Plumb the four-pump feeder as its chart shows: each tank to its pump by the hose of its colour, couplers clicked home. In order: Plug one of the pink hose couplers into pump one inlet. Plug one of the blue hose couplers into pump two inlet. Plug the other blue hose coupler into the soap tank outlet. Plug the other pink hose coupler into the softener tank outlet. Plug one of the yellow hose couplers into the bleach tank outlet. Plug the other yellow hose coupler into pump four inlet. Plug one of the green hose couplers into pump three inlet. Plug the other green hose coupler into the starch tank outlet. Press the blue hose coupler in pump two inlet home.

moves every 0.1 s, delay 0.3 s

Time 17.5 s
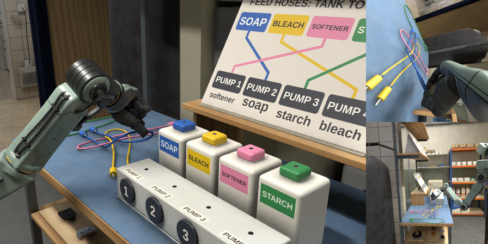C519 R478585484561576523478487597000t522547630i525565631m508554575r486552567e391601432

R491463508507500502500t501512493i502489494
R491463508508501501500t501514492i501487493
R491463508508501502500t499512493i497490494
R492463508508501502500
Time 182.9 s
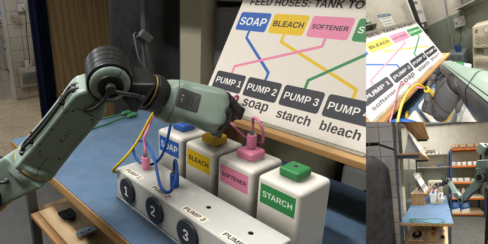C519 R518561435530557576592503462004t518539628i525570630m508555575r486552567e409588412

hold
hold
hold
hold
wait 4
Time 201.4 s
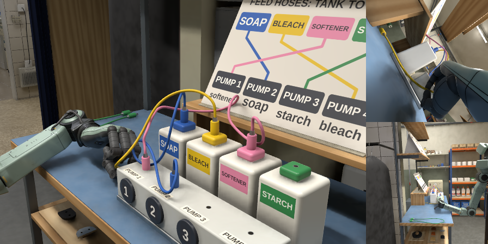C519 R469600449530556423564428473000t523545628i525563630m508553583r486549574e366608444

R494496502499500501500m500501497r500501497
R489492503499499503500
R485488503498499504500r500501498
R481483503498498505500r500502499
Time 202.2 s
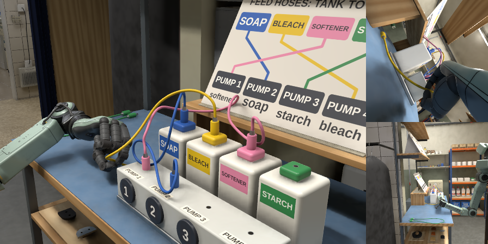C519 R463595450529555422568431476000t523545628i525562630m508554576r486551568e363609443

R488470498497496509500
R491468498497494509500
R494468499497493509500
R498468500497492509500
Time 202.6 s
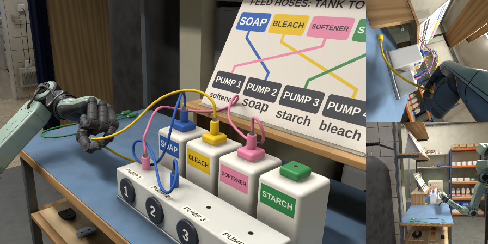C519 R454583451525556421578440483000t523545628i525562630m508554576r486552567e362609444

R501468501498491509500
R503468502498490508500
R504470502498489507500
R504475502498490506500
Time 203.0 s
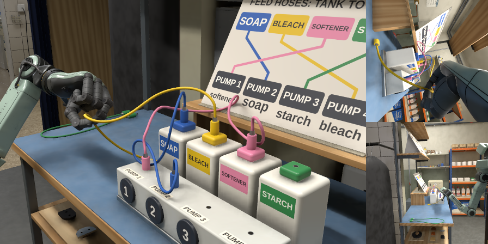C519 R451568451526556422587451494000t523545628i525562630m508554576r486552567e366607449

R504480502499492504500
R503487501499495503500
R501493500499497502500
hold
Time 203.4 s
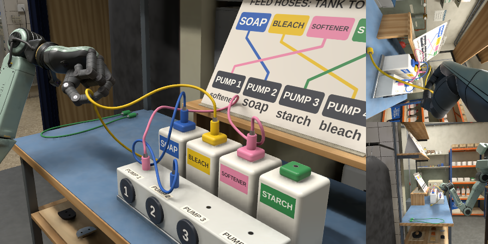C519 R453556452532558425592462510000t523545628i525562630m508554576r486552567e374603456

R500499500
hold
hold
hold
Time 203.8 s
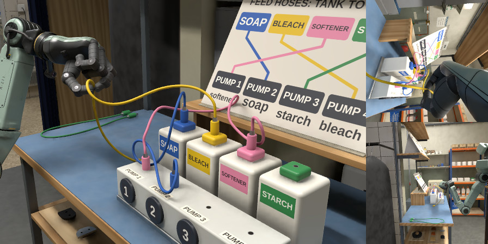C519 R454552452534558426592465515000t523545628i525562630m508554576r486552567e377601458

hold
R500501500
hold
hold
R500497502
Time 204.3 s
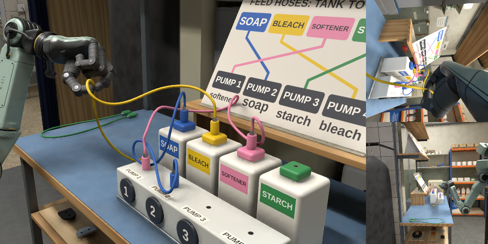C519 R454552452534558426592465515000t523545628i525562630m508554576r486552567e377601458

R501492505
R502486510501499500500
R503481514501498500500
R504480520501497500500
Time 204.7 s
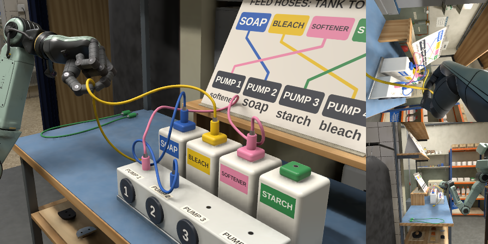C519 R454551453534558426592465515000t523545628i525562630m508554576r486552567e377601458

R505484526503496499500
R504499528505494498500
R502514526507492498500
R501525517508493497500
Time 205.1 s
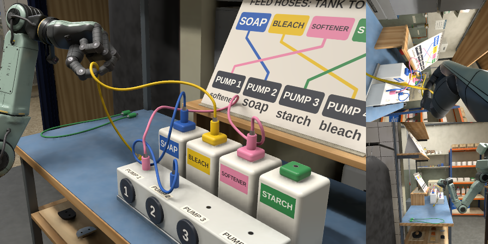C519 R456543460537559428592464518000t523545628i525562630m508554576r486552567e382596466

R499531506508495497500
R498534494507497498500
R498534485506500499500
R498534478505502499500
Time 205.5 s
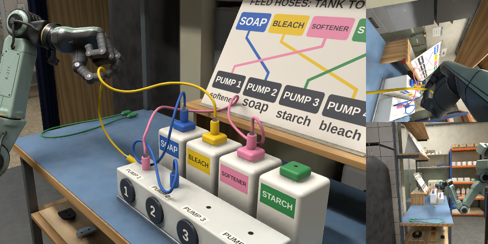C519 R457548470545564437589460522000t523545628i525562630m508554576r486552567e379597466

R498534475505503499500
R498534476505504499500
R500533478504504498500
R502533481504504497500
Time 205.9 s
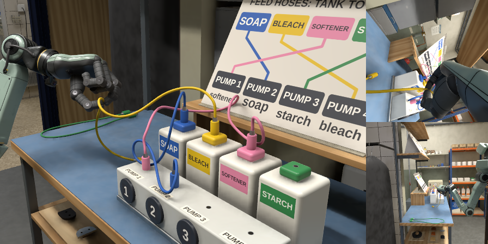C519 R456564465547568444587455519000t523545628i525562630m508554576r486552567e369606451

R503532484504504497500
R503527489503503498500
R502521492503502498500
R502514495
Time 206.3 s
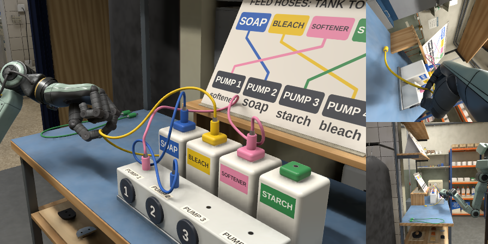C519 R457581454546571446587451509000t523545628i525562630m508554576r486552567e358611437

R501508497501500499500i504480486
R500504499t502514492i503488491m500500502r500498503
Rt500500498i500504498m500499509r500497508
Rt499489501i498515500r500499508
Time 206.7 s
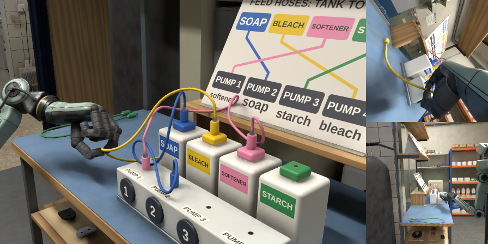C519 R458589451546572447586449505000t523545628i525562630m508554576r486552567e352612431

Rt500487502i498517501r500498508
Rt500488502i498514501m500500503r500499506
Rt500496500i499505500m500500505
hold
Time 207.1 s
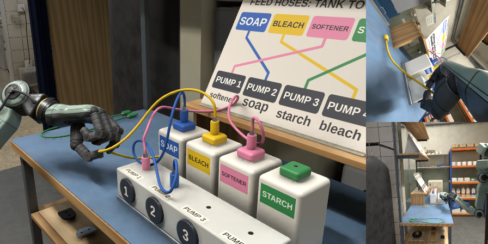C519 R457590451546572448586448505003t522540628i524572630m508553584r486550575e351612430

R500499500i500499501
R497495503i500499500
R493489508i500499500
R489482512
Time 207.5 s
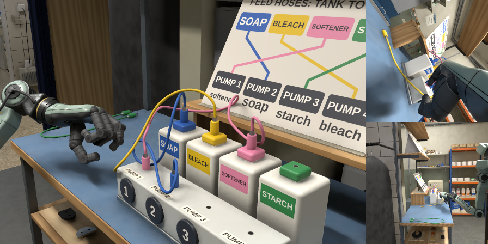C519 R457590451546572448586448505015t522533629i523581630m508553589r487549580e351612430

R487477514
R489476513
R492479510
R496487505
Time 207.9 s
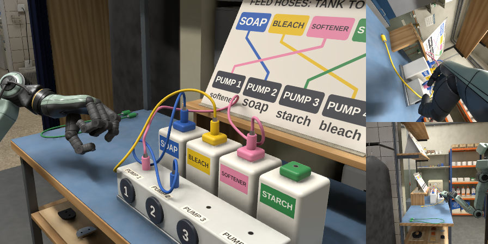C519 R454584455546571448585448505014t522533629i523580630m508553590r487549580e353612433

hold
R500500500
hold
R500500501t500498500i500502500
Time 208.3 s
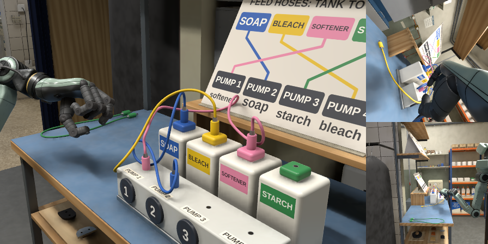C519 R451576458546572448585448505014t522533629i523580630m508553590r487549580e357611439

R502500509502501501500t500495500i499505500
R506502518504501501500t500491502i499508500
R516508528510501503500t500493501
R525515535517502506500t500496500
R531519539522503508500
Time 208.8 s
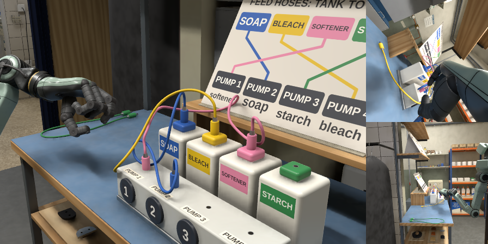C519 R452576461545573449586449503019t522530629i523583630m508553590r487549580e358610440

R534522540525504509500
R536522540526505509500
R537521540526506509500
R538521539525506508500
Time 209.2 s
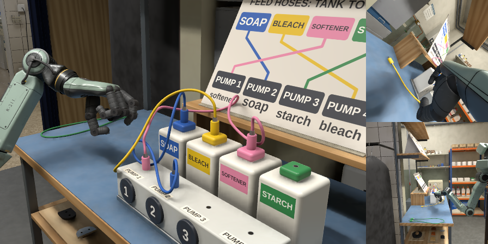C519 R463584478536588469590459487027t522524629i522588630m508553590r487549580e369606450

R538520535524505508500
R535517527520504507500
R530514519516504506500
R523511510510503503500
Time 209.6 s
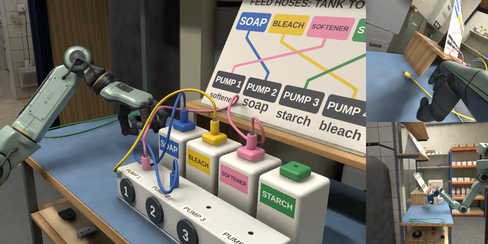C519 R479595496522598501592480466027t522524629i522588630m508553590r487549580e383599458

R516508502505501501500
R508504499
hold
hold
